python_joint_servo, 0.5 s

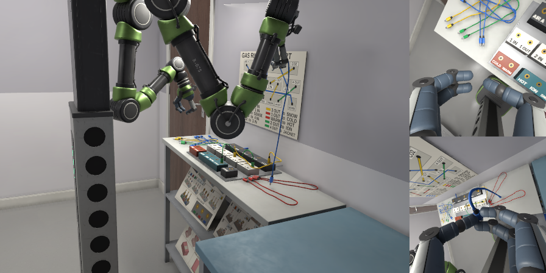R joints 26 23 141 83 -109 143, 469 -216 1316, 41 35 -84, -17 -88 -45, 0, tips 0 -8 130, 12 12 131, -12 1 128. L joints 26 -14 141 27 -110 100, 358 338 1060, 11 33 -94, 48 -84 -24, 16, tips 0 17 129, 12 -16 131, -12 -16 130. Torso joints 744. Base. Camera -215 -1118 1334, 41 88 -24, 91 -42 3
right.servo_j([0.449, 0.394, 2.457, 1.443, -1.909, 2.502])
right.gripper.move(0.000)
right.move_thumb(0.000, -0.008, 0.130)
right.move_index(0.012, 0.012, 0.131)
right.move_middle(-0.012, 0.001, 0.128)
left.servo_j([0.447, -0.250, 2.459, 0.476, -1.912, 1.753])
left.gripper.move(0.016)
left.move_thumb(0.000, 0.017, 0.129)
left.move_index(0.012, -0.016, 0.131)
left.move_middle(-0.012, -0.016, 0.130)
torso.move(0.744)
base.move(0.000, 0.000, 0.000)

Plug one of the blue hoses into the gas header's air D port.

right.move_thumb(0.000, -0.003, 0.127)
right.move_index(0.012, -0.002, 0.121)
right.move_middle(-0.012, 0.000, 0.127)
left.move_index(0.012, -0.017, 0.130)
left.move_middle(-0.012, -0.016, 0.131)
